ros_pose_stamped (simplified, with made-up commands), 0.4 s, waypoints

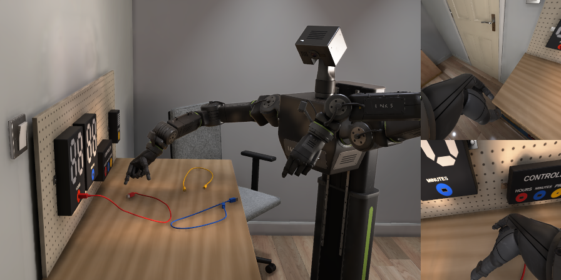R 557 -381 96, 38 56 -74, 54 -78 -31, 60, tips 13 -11 103, 13 88 104, 5 37 63, -9 33 56, -18 33 50. L 419 233 281, 1 -55 -84, -87 -41 26, 13, tips 12 -21 104, 13 -57 105, 6 -36 62, -8 -34 55, -18 -32 50. Base. Camera 1252 1103 654, -54 -80 -24, -83 56 3
right_pose: {position: {x: 0.5573, y: -0.3806, z: 0.0961}, orientation: {x: -0.903, y: -0.228, z: -0.271, w: 0.242}}
right_gripper: {position: 0.0602}
right_thumb: {thumb_x: 0.0127, thumb_y: -0.0106, thumb_z: 0.1032}
right_index: {index_x: 0.0128, index_y: 0.0876, index_z: 0.1043}
right_middle: {middle_x: 0.0050, middle_y: 0.0368, middle_z: 0.0628}
right_ring: {ring_x: -0.0086, ring_y: 0.0332, ring_z: 0.0557}
right_little: {little_x: -0.0182, little_y: 0.0326, little_z: 0.0500}
left_pose: {position: {x: 0.4188, y: 0.2328, z: 0.2813}, orientation: {x: 0.826, y: -0.484, z: 0.149, w: 0.245}}
left_gripper: {position: 0.0126}
left_thumb: {thumb_x: 0.0122, thumb_y: -0.0214, thumb_z: 0.1042}
left_index: {index_x: 0.0125, index_y: -0.0571, index_z: 0.1053}
left_middle: {middle_x: 0.0057, middle_y: -0.0361, middle_z: 0.0623}
left_ring: {ring_x: -0.0084, ring_y: -0.0339, ring_z: 0.0552}
left_little: {little_x: -0.0180, little_y: -0.0323, little_z: 0.0495}
base: {forward: 0.0000, left: 0.0000, turn_left: 0.000}

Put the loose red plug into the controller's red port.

right_pose: {position: {x: 0.5101, y: -0.4759, z: 0.1050}, orientation: {x: -0.930, y: -0.186, z: -0.299, w: 0.110}}
right_gripper: {position: 0.0601}
right_thumb: {thumb_x: 0.0125, thumb_y: -0.0103, thumb_z: 0.1033}
right_index: {index_x: 0.0132, index_y: 0.0890, index_z: 0.1042}
right_middle: {middle_x: 0.0050, middle_y: 0.0368, middle_z: 0.0627}
right_ring: {ring_x: -0.0086, ring_y: 0.0333, ring_z: 0.0555}
right_little: {little_x: -0.0180, little_y: 0.0326, little_z: 0.0500}
left_pose: {position: {x: 0.4190, y: 0.2329, z: 0.2812}, orientation: {x: 0.827, y: -0.484, z: 0.149, w: 0.245}}
left_gripper: {position: 0.0127}
left_thumb: {thumb_x: 0.0124, thumb_y: -0.0218, thumb_z: 0.1051}
left_index: {index_x: 0.0122, index_y: -0.0567, index_z: 0.1054}
left_ring: {ring_x: -0.0085, ring_y: -0.0347, ring_z: 0.0548}
left_little: {little_x: -0.0176, little_y: -0.0323, little_z: 0.0490}
